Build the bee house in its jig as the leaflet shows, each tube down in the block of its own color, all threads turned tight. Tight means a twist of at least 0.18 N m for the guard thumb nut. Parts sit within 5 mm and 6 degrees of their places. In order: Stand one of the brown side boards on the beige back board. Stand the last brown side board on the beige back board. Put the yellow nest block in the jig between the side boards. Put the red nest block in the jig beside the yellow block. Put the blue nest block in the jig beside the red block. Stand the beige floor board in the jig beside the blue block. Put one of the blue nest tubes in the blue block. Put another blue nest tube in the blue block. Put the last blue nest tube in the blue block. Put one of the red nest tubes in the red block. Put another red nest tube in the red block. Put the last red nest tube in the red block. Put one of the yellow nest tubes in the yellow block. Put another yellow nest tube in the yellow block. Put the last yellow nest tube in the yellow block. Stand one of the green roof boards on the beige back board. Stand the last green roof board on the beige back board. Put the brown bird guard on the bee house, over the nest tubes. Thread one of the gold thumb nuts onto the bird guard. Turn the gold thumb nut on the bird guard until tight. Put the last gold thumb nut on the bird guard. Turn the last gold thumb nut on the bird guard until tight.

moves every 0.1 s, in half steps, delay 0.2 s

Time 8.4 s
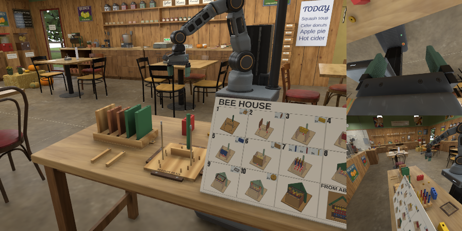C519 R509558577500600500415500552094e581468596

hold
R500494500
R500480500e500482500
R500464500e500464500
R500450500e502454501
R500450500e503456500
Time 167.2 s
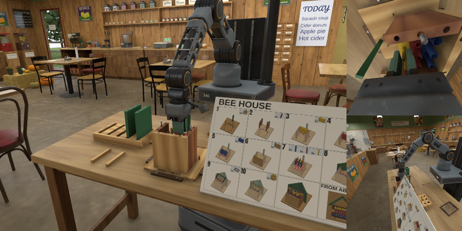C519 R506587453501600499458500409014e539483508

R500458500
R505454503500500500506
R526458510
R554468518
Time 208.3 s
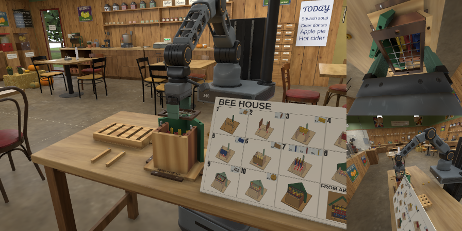C519 R504569447500600500456500410083e541479510

R498512499
R500508500
hold
hold
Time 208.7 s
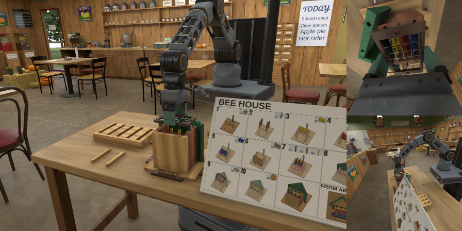C519 R503573446500600500459500409083e540481509

hold
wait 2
R500502500
R500504500
R500508500500502500500
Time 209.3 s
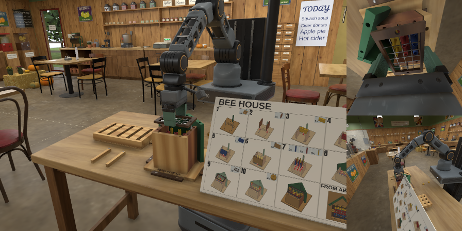C519 R503574446500600500458500409083e540481509

R500510500
R500512500
R500512500
R500512500
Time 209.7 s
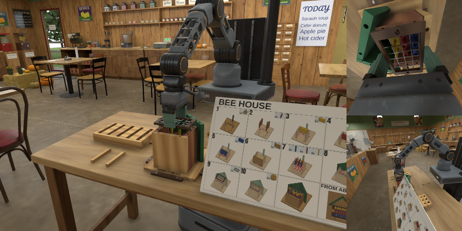C519 R503576446500600500458500409083e539482508

R500510500
R500510500
R500510500
R500512500
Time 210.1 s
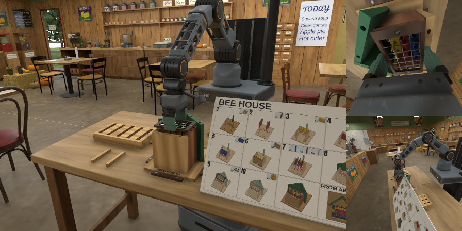C519 R503578446500600500458500409083e539483508

R500510500
R500508500500500500510
R500502500500500500509
hold
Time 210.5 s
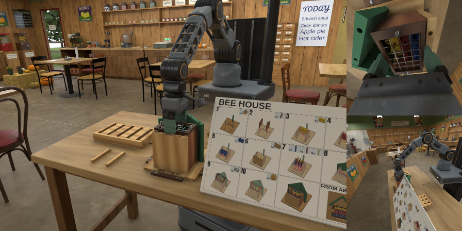C519 R503580446500600500458500409083e539484507

hold
hold
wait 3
R500488500
R500472500
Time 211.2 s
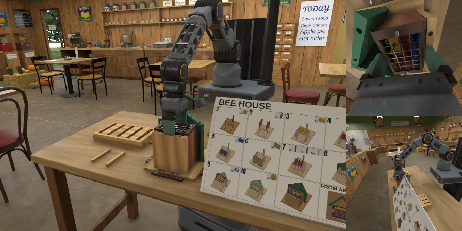C519 R503580446500600500458500409092e538484507

R502456501
R504446505500500500460
R519448520500498500460
R539456537500496500460
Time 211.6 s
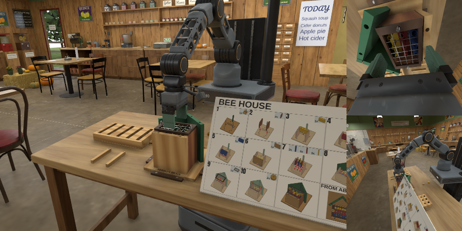C519 R503572446500600500458500409092e540480509

R562480557500494500460
R576504570500492500468
R580522579500492500500
R576528581501492498500
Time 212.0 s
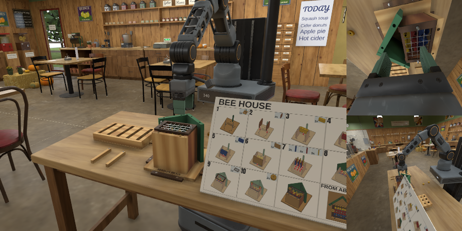C519 R513567455500600499461499408065e545472515

R571530587501492498500
R564532590501492498500
R557532596502492501500
R548532600502492501500
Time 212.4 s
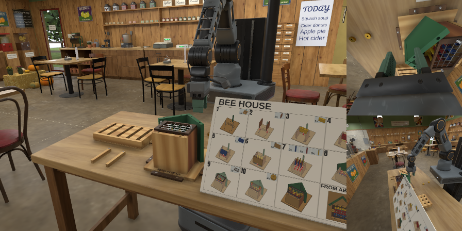C519 R530574475500600499467499406046e554461526

R541534603500492500500
R533542601501494498500
R527558591501494498500
R524576577
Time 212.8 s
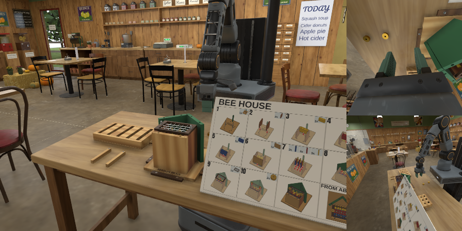C519 R539582495500600499472499404046e556458532

R518588558502496501500
R512590536
R505578519500498500500
R502558508
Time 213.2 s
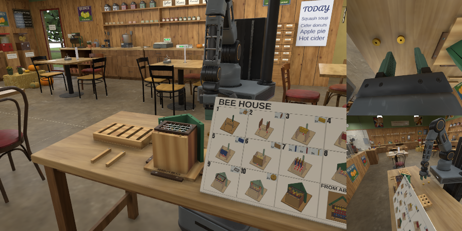C519 R543599508500600500475500403046e549466520

R501538503
R500526500
R500516500
R500508500
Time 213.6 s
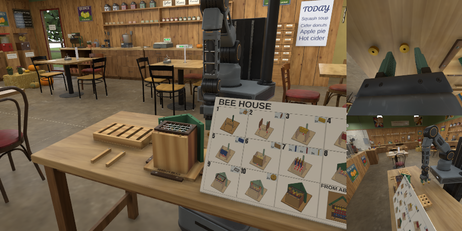C519 R543609509500600500475500403046e545475512

hold
hold
hold
R498508499
R498518499
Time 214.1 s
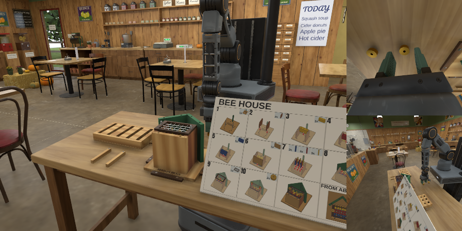C519 R543610509500600500475500403046e544476511

R500528500
R500532500
R500526500
R500518500
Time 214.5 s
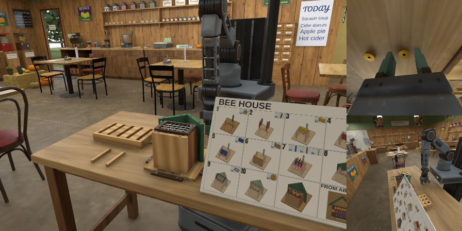C519 R543615509500600500475500403046e542481508

hold
hold
hold
R500500500500500500471
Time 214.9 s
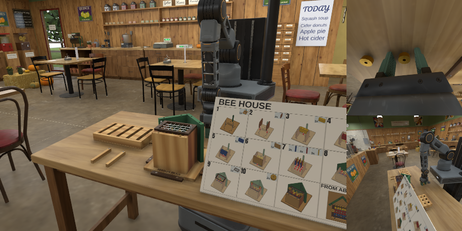C519 R543617509500600500475500403046e542483506

hold
hold
hold
hold
hold
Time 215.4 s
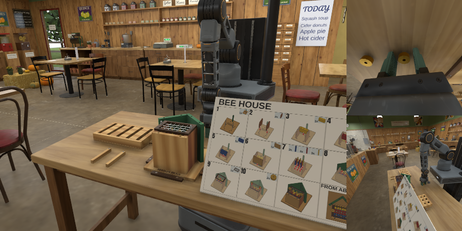C519 R543617509500600500475500403031e542483506

hold
hold
R500500500500500500491
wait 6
R500486500
R500470500
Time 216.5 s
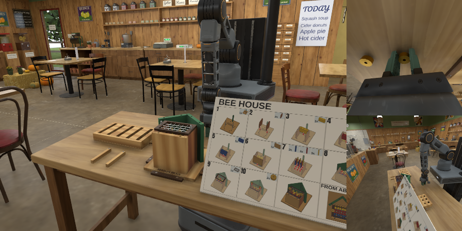C519 R543617509500600500475500403025e542483506

R497444498
R493422496500498500500
R483406490500492500500
R471404482500488500500
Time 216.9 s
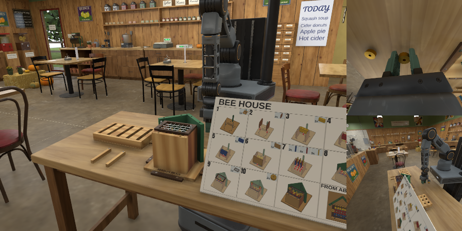C519 R542606508500600499475499403025e545473514

R453408469501482498500
R439420462501476498500
R424438451500472500500
R418452445499468502500
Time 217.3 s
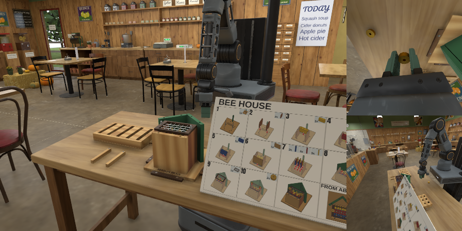C519 R533588503501600499488500401025e550460530

R418462438502466501500
R418464434502466501500
R422466427500466500500
R428466423497466501500
